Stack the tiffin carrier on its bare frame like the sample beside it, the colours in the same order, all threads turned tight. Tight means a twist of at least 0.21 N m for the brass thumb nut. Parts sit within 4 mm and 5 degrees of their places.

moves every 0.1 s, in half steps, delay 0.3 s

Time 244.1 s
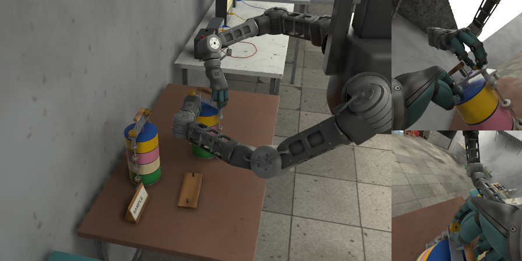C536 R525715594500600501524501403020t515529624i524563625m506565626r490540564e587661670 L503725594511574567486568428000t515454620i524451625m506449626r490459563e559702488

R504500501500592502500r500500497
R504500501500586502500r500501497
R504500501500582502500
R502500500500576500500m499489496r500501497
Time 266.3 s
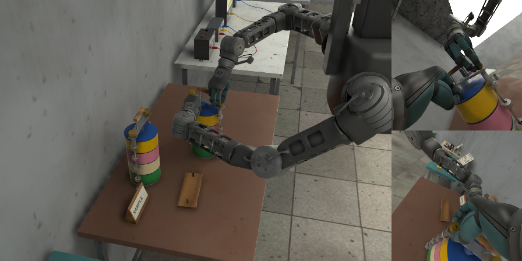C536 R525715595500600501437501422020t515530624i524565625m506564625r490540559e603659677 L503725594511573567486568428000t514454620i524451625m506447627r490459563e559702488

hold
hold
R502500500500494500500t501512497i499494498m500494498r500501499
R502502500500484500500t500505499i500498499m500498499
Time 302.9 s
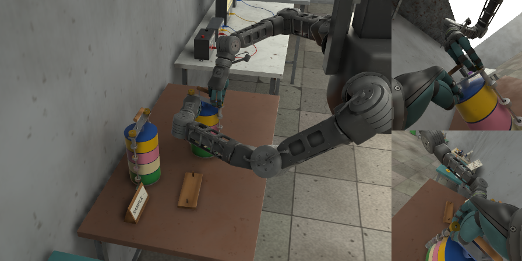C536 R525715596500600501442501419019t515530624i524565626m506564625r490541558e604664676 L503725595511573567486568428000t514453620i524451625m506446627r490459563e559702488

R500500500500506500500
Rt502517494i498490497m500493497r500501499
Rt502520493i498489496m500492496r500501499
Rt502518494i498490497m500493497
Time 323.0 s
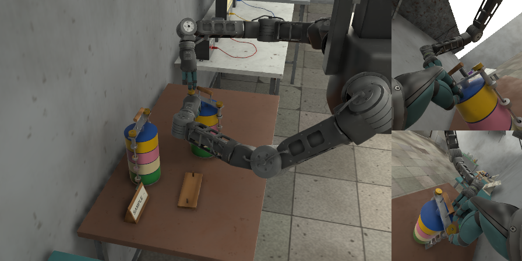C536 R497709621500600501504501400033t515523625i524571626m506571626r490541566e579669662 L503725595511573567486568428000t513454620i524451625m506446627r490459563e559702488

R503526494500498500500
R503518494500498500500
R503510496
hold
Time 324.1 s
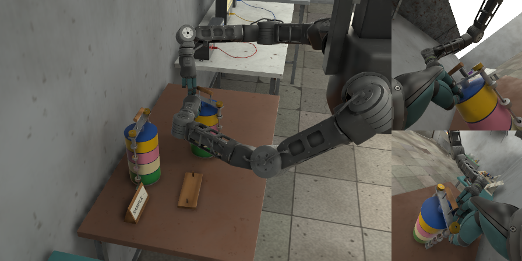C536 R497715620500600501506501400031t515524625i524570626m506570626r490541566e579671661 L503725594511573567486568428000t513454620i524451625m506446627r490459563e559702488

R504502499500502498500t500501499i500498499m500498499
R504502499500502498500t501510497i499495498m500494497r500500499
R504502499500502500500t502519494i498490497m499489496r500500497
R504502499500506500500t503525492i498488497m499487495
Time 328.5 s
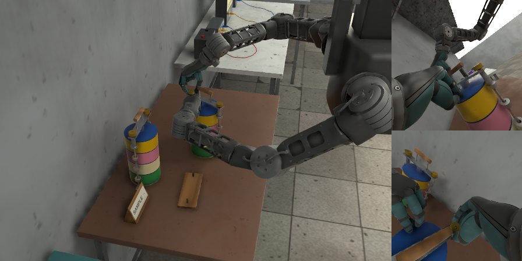C536 R497715620500600500400500501022t515528624i525565625m506565625r490543556e596667673 L503725594511573567486568428000t513453620i524451625m506446627r490459563e559702488

R504502499498416500500t500498500r500499502
R503502496498416500500t500499500i499500500r500498506
R503502496498412500500r500498506
R505502497500408500500
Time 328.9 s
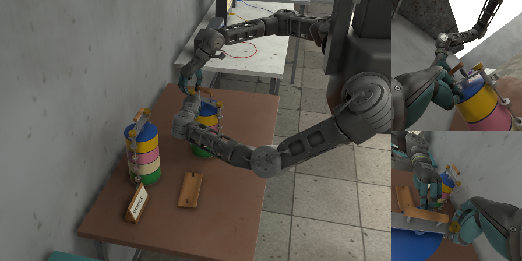C536 R497715620501600501418501443028t515526624i525568625m506569625r490543556e597666674 L503725595511573567486568428000t513454620i524451625m506446627r490459563e559702488

R503502496500398500500r500499503
R503502496500392500500r500499503e420504446
R503502496500422500500r500499503
R504500499500466500500r500500502
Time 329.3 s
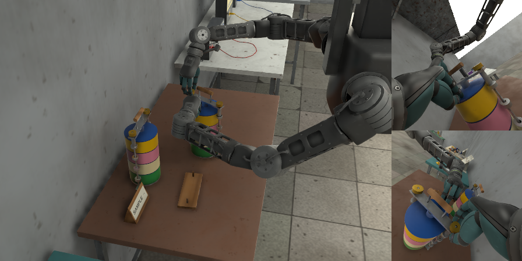C536 R497716620501600500471501404028t514525624i524568625m506569625r490541562e587670667 L503725594511573567486568428000t513454620i524451625m506446627r490459563e559702488

Rr500500502
Rr500500501
Rt501503500i500497500m500496500
Rt501505500i500496500m500495500
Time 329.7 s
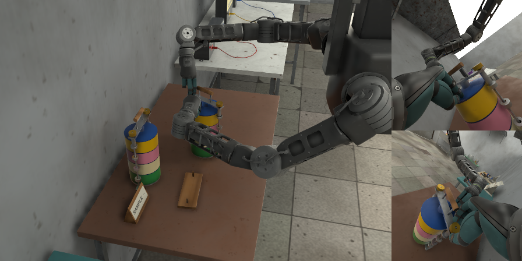C536 R497715620500600500506500400028t514525624i524568625m506569625r490540565e579669662 L503725594511573567486568428000t513454620i524451625m506446627r490459563e559702488

R502502500502500500500i500496500m500495500
R502502500502502500500t500501500i500496500m500500499
Rt500502500i500499500m500497499
R504504501500502500500t501513496i499494498m500492497r500500498
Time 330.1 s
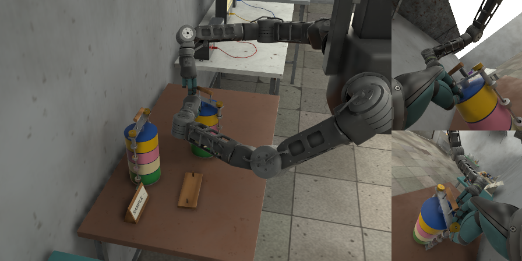C536 R497715620500600500506500400022t515528624i524565625m506566626r490540566e579669662 L503725594511573567486568428000t513453620i524451625m506446627r490459563e559702488

R504504499500502500500t502523492i498489496m499487495r500500497
Rt502527490i498487496m499485494r500500497
R502502498500504500500t502520493i498490497m499488495r500500497
R502502498500522500500t501517494i499492497m500489496r500500497
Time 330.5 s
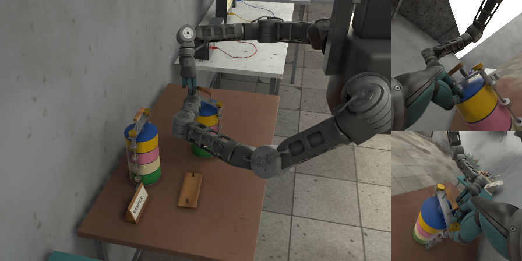C536 R497715620500600501505501400019t515531624i524564625m506566625r490540564e579669662 L503725594511573567486568428000t513454620i524451625m506446627r490459563e559702488

R504502499500544500500t502518494i498491497r500500497
R504502501500558500500t503521492i498490497m500488495r500500497
R502502500500560500500t505524491i498489496m500486494r500501497
R502502500500560502500t507525491i497488496
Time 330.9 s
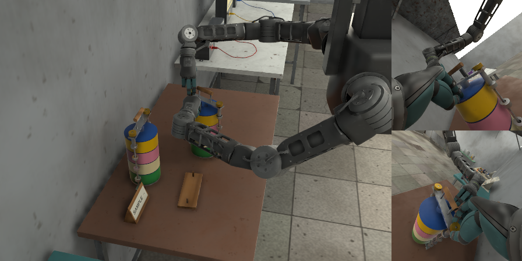C536 R497715620500600501489501401019t513531624i524563625m506565625r490540560e583669665 L503725594511573567486568428000t513454620i524451625m506446627r490459563e559702488

R502502500500560502500t507524491i497488496r500501498
R502502500500562500500r500501498
R500500502500562500500
R500500502500550502500t509525490m499485494r500502499
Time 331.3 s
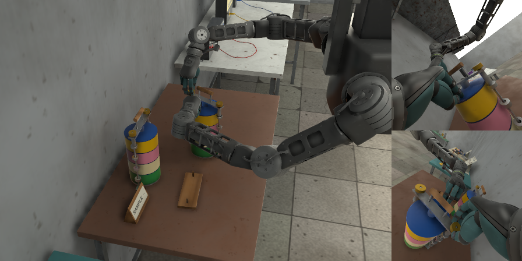C536 R498715620500600501448501414018t512531623i524563625m506565625r490541557e592668671 L503725594511573567487568428000t513453620i524451625m506446627r490459563e559702488

R500502502500536502500e511486508
R500502502500524500500
R499500504500516500500
R499500504500512500500
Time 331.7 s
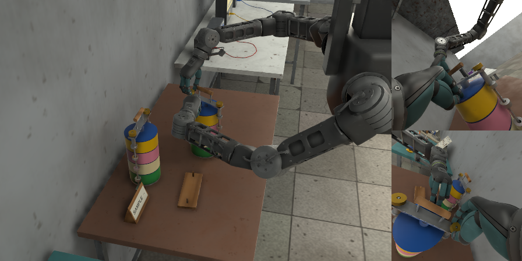C536 R498715620500600501422500438018t512531623i525563625m506565625r490543556e597666673 L503725594511573567487568428000t513453620i524451625m506446627r490459563e559702488

R499500504500510500500t510525490m500486494
R499502504502510500500
R500502502502510500500
R500500502500510500500
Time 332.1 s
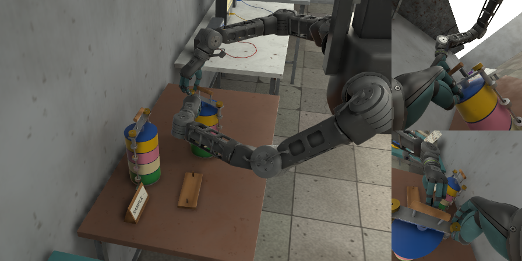C536 R498715620500600500417500445018t512531623i525563625m506565625r490544556e597665674 L503725594511573567487568428000t513453620i524451625m506446627r490459563e559702488

R502500502500510500500t511525490i497488496
R501500504500510500500
R500502502500510500500
R500502502500510500500
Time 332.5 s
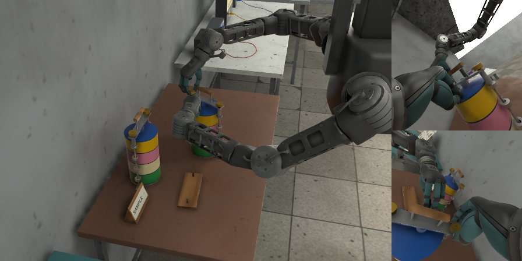C536 R497715620500600500414500449018t512531623i525563625m506565625r490544556e598665674 L503725594511573567487568428000t513453620i524451625m506446627r490459563e559702488

R500500502502510500500
R502500502502508500500
hold
hold
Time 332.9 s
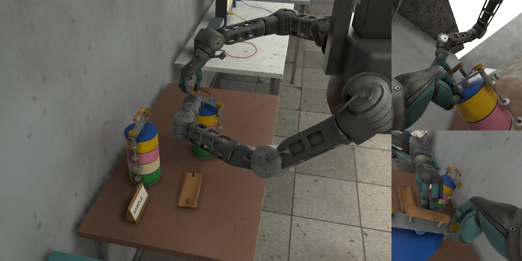C536 R497715620500600500411500455018t514531624i525563625m506565625r490544556e598665674 L503725594511573567487568428000t513453620i524451625m506446627r490459563e559702488

R500502502500508498500
R500502502500514498500t511525490i496487495
R502500502500520500500
R502502502500524500500
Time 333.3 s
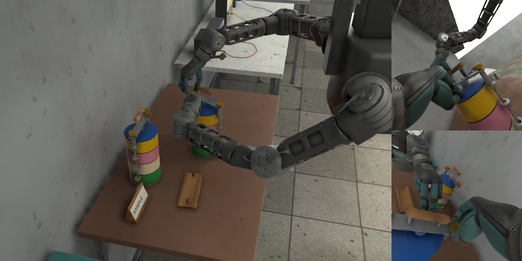C536 R497715620500600501409500458018t514531624i525563625m506565625r490544556e598665674 L503725595511573567486568428000t513453620i524451625m506446627r490459563e559702488

R502502502502526500500
R502502502502528500500
R502502502500528500500
R502500502500526500500
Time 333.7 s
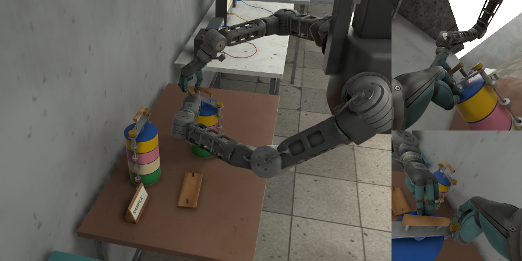C536 R497715620500600500404500471018t514531624i524563625m506564625r490544556e598665674 L503725595511573567486568428000t513453620i524451625m506446627r490459563e559702488

R501500504502518500500
hold
hold
R501502504500510498500
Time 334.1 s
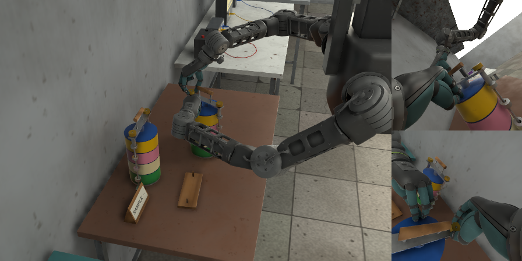C536 R497715620499600500401499487018t514531624i524564625m506564625r490544556e598666674 L503725594511573567486568428000t513453620i524451625m506446627r490459563e559702488

R501502504500518498500
R501502504500524498500
R501502504502524500500t512526489
R502502502502516500500
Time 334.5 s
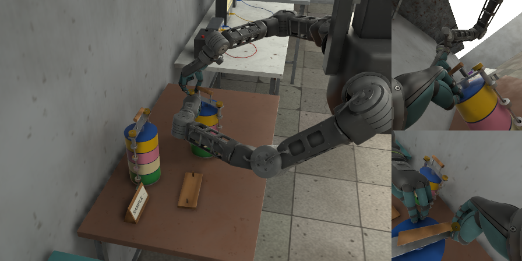C536 R497715620500600500400500492019t514531624i524564625m506564625r490544556e597666673 L503725594511573567486568428000t513453620i524451625m506446627r490459563e559702488

Rt509526489i498485495m499491496
hold
R502502498
Rt507520493i498489496m500493497
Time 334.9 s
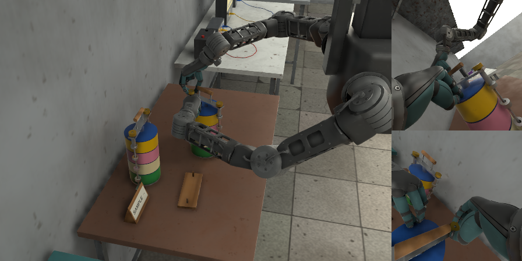C536 R497715620500600501400500503018t516530624i523564625m506562624r490544556e596667673 L503725594511573567486568428000t513454620i524451625m506446627r490459563e559702488

R502502498500496500500t502507498i499496499m500498499
R502502498500484500500t500499500i500501500m500501500e505490505
R502502498500458498500t500497500i500503500m500504500
R504502499500434498500i500503500
R505502497500422500500
R504502499500418500500
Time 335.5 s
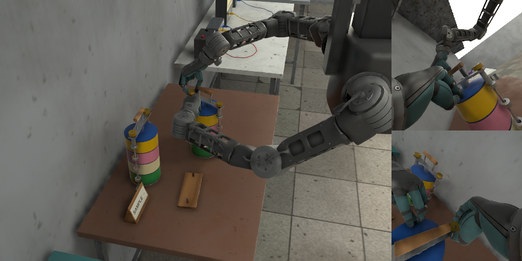C536 R497715620500600501400500494021t516528624i523566625m505562624r490544556e597665674 L503725594511573567486568428000t513454620i524451625m506446627r490459563e559702488

R502502498500418500500e477500490
R502502498500416498500i500498500
R505502497500412498500t500499500i500499500m500501500r500498504
R505504497498406500500
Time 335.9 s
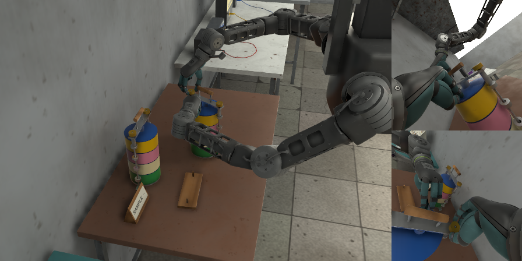C536 R497715620500600501415501448025t516527624i523568625m506566624r490544556e597665674 L503725594511573567486568428000t513454620i524451625m506446627r490459563e559702488

R505502497500398500500m500501501r500498504
R505502497500406500500i500499500
R503500496500444500500r500500501
R504502499500480498500m501501500r500500503
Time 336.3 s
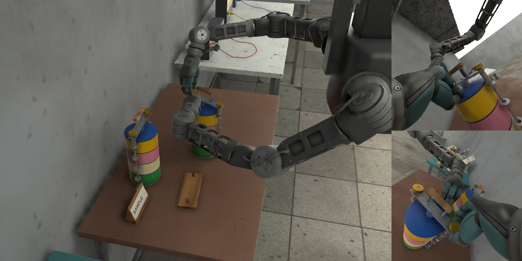C536 R497716620500600501472501404026t516526624i523568625m506567624r490542559e585668666 L503725594511573567486568428000t513454620i524451625m506446627r490459563e559702488

Rt499499501i500501500r500499504
hold
Rt499503500i500496500m500495500r500499503
R504504501t500505500i500496500m500495500r500500502
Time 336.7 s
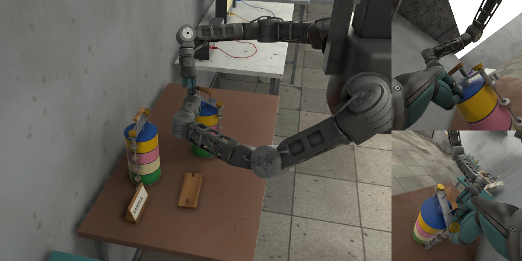C536 R497715620500600500507500400026t516526624i523567625m506568625r490541562e579669661 L503725594511573567486568428000t513454620i524451625m506446627r490459563e559702488

R504504501502502500500t500505500i500496500m500495500
Rt500501500i500501500m500501500
R504504501500502500500t501508498i499495499m500495498
R504504499500502500500t502519494i499489497m499489496r500500497
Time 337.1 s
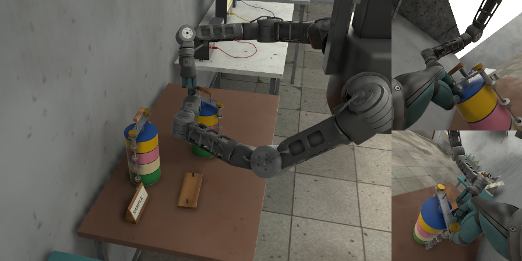C536 R497715620500600500506500400023t515528624i524566625m506565626r490540566e579669662 L503725594511573567486568428000t513453620i524451625m506446627r490459563e559702488

R504504499500502500500t503529488i498483494m499483493
R504502499500502500500r500500497
R504502499500508500500t504529488i497484494r500500497e508490510
R504502499500526500500e521490520
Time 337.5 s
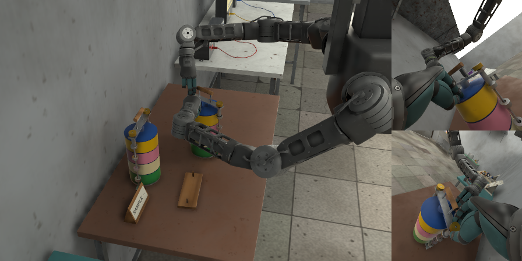C536 R497715620500600501505501400019t515530624i524565625m506564625r490540564e579669662 L503725594511573567486568428000t513454620i524451625m506446627r490459563e559702488

R504502501500542500500i497484495r500500497
R504502501500548500500
R504502501500550500500t508529488m499484493r500501497
R502502500500552502500
